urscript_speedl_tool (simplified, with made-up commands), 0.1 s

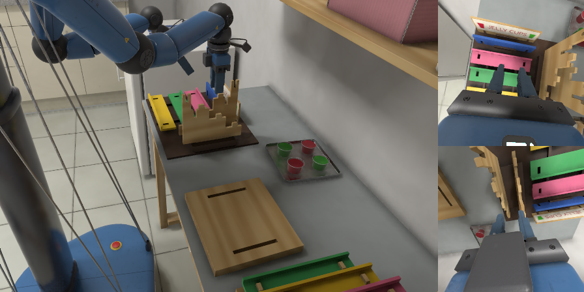R 18 514 1016, 0 100 0, -33 0 94, 32. L -89 530 1182, 51 84 18, 33 0 -94, 30. Base. Camera 738, 3 60 80, 100 -5 0

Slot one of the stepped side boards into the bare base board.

right: speedl(in_tool([0.009, -0.065, 0.122, 0.00, 0.00, 0.00]), a=5)
right: rq_move(168)
left: speedl(in_tool([0.000, 0.000, 0.000, 0.00, 0.00, 0.00]), a=5)
left: rq_move(173)
set_base([0.000, 0.000, 0.00])
